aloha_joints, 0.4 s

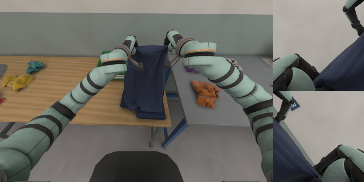R joints 54 49 -32 124 39 -84 73, 551 -135 418, 69 6 -72, 69 24 68, 2, tips 14 24 104, 18 39 104, 3 38 106. L joints 52 21 -34 114 20 -84 77, 556 2 400, 68 -27 -68, -68 9 -72, 2, tips 13 -22 104, 18 -38 104, 4 -37 105. Torso joints 325. Base. Head 0 48. Camera 98 -1 650, 63 0 -78, 0 -100 0
[0.916, 0.364, -0.592, 1.990, 0.351, -1.462, 1.337, 0.03, 0.013, -0.022, 0.104, 0.018, -0.038, 0.104, 0.004, -0.037, 0.105, 0.937, 0.854, -0.562, 2.163, 0.679, -1.474, 1.276, 0.03, 0.014, 0.024, 0.104, 0.018, 0.039, 0.104, 0.003, 0.038, 0.106, 0.325, 0.000, 0.000, 0.000, -0.001, 0.839]

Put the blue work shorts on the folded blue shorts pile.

[0.935, 0.362, -0.630, 1.851, 0.280, -1.322, 1.321, 0.00, 0.016, -0.056, 0.089, 0.014, -0.017, 0.091, 0.005, -0.026, 0.098, 0.909, 0.852, -0.597, 2.049, 0.570, -1.293, 1.241, 0.00, 0.017, 0.057, 0.088, 0.014, 0.017, 0.090, 0.005, 0.026, 0.098, 0.325, 0.000, 0.000, 0.000, -0.002, 0.839]
